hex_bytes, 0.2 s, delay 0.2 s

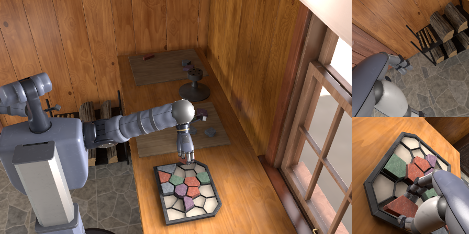R 57 1257 1184, 0 100 0, 19 0 -98, 29, tips 16 22 124, 23 66 126, 7 65 126, -10 43 56, -22 41 51. L -651 1197 1342, 0 100 0, 32 0 -95, 85, tips 15 3 125, 24 -97 125, 6 -97 126, -10 -40 66, -21 -39 59. Base. Camera 2143, 0 64 76, 100 0 0

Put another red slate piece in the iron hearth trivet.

800800800800800800DA78008008008008008008008008008008008008008008008008008008008008001C8800800800800800800800800800800800800800800800800800800
